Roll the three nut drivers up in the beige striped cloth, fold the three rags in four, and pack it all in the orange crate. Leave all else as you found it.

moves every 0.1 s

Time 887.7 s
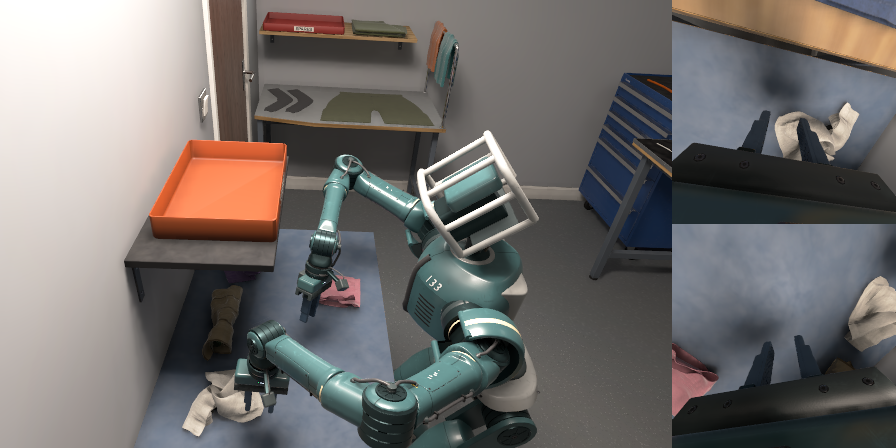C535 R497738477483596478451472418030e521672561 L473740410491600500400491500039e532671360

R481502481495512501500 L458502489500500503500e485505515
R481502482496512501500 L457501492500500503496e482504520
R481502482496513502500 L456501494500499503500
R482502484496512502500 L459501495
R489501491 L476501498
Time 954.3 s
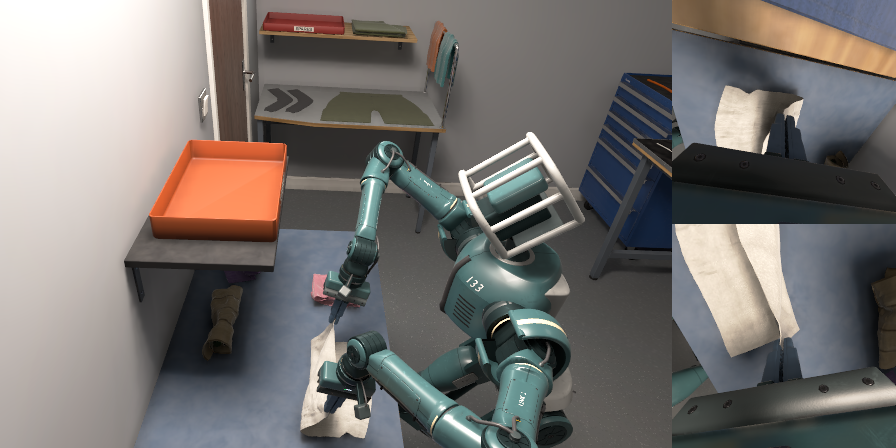C535 R516735472472595486404473507002e546653547 L515734407471595508404471500001e576675343

R522521503500501504500 L521520503499500505500e511507493
R521523503500501504500 L519522504499501504500e509511492
R520522503500501504500 L519522503500501504500e508512494
R516520503500501503500 L515520502500500503500
R512518502500501502500 L511517502500500502500
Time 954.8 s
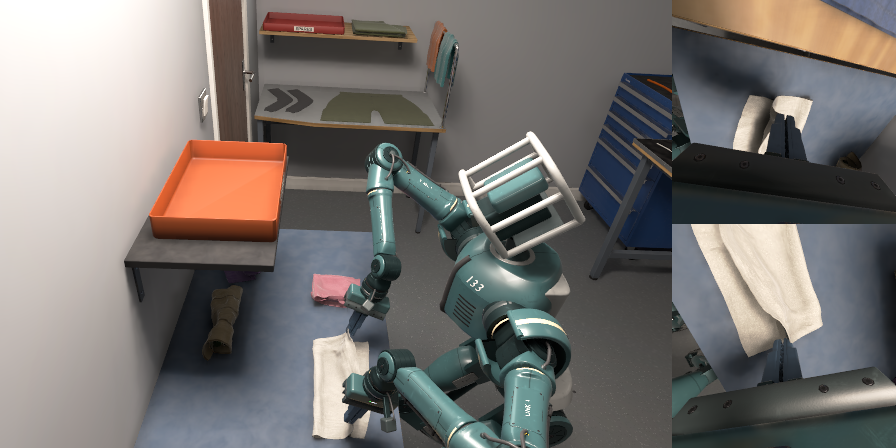C535 R527747474465593486406465508002e545653543 L525745408464593508407464501001e581680340

R509517501500501501500 L509517501
R509516501500501501500e495507491 L508516501500500501500
R509516501500501502500e495507490 L508516501500500502500e501513497
R508514501 L508515501
R505509501500500501500 L505509501500500501500
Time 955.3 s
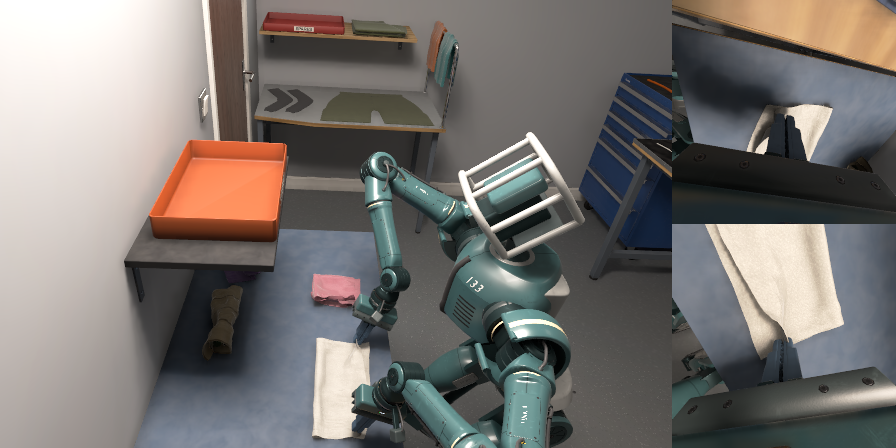C535 R532756474462592487408463510002e541658539 L530754409461592508408461500001e582685339

hold
L500500500
hold
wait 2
R502500500 L502500500
R504500500 L504500500
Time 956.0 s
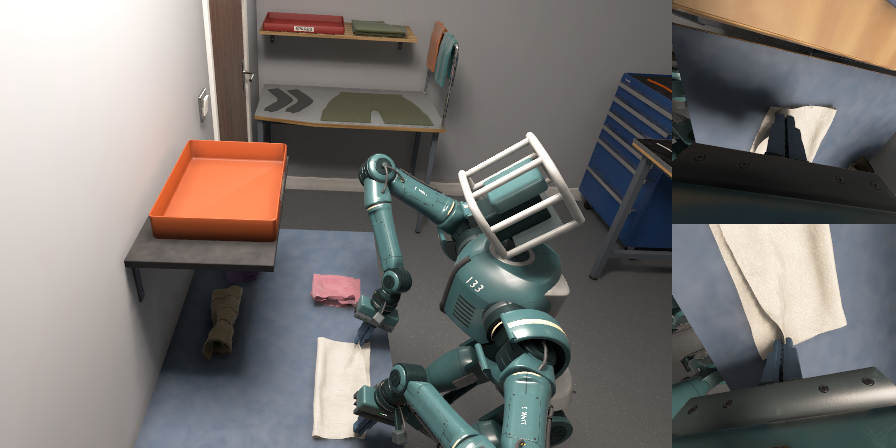C535 R533756474462591487408463510002e541658538 L530755409461592508408461501001e582686339

hold
hold
hold
R500500500500500500522 L500500500500500500522
hold
